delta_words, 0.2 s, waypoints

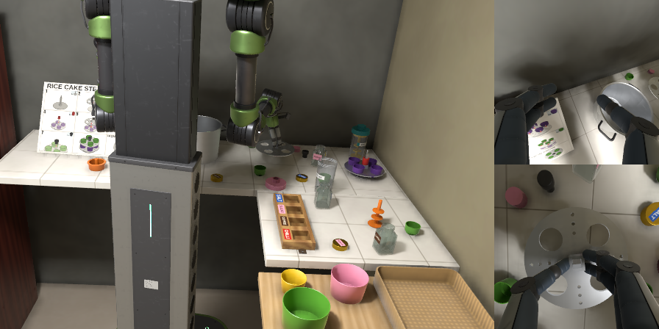R 179 722 1844, 26 97 3, 18 -2 -98, 17, tips 0 -17 144, 12 17 146, -12 17 146. L -365 461 1865, 30 65 70, 92 0 -39, 60, tips 0 39 145, 12 -38 147, -12 -38 146. Base. Camera 1708, 3 41 91, 100 -8 0

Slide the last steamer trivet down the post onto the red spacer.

R right 66 up 50 near 9 cw 2 close 15t500513494i500488496m500488496 L right 0 open 1t500500500i500500500m500500500 B500500500
